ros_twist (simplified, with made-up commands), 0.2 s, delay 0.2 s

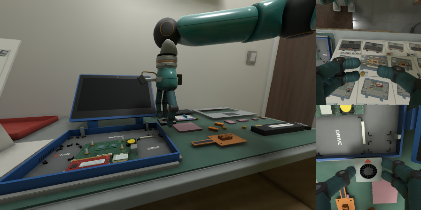R 484 -128 65, 0 -1 -100, 100 0 0, 42, tips 0 -30 145, 12 29 147, -12 29 147. L 371 342 249, 0 1 -100, 1 100 1, 24, tips 0 22 129, 12 -20 131, -12 -20 130. Base. Camera 188 -24 164, 95 -25 -18, -25 -97 0

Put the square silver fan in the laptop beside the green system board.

right_twist: {linear: {x: -0.034, y: 0.239, z: -0.001}, angular: {x: 0.01, y: 0.00, z: -0.02}}
right_gripper: {position: 0.027}
right_thumb: {thumb_x: 0.000, thumb_y: 0.000, thumb_z: 0.000}
right_index: {index_x: 0.000, index_y: 0.000, index_z: 0.000}
right_middle: {middle_x: 0.000, middle_y: 0.000, middle_z: 0.000}
left_twist: {linear: {x: 0.000, y: 0.000, z: 0.000}, angular: {x: 0.00, y: 0.00, z: 0.00}}
left_gripper: {position: 0.024}
left_thumb: {thumb_x: 0.000, thumb_y: 0.000, thumb_z: 0.000}
left_index: {index_x: 0.000, index_y: 0.000, index_z: 0.000}
left_middle: {middle_x: 0.000, middle_y: 0.000, middle_z: 0.000}
cmd_vel: {linear: {x: 0.000, y: 0.000}, angular: {z: 0.00}}
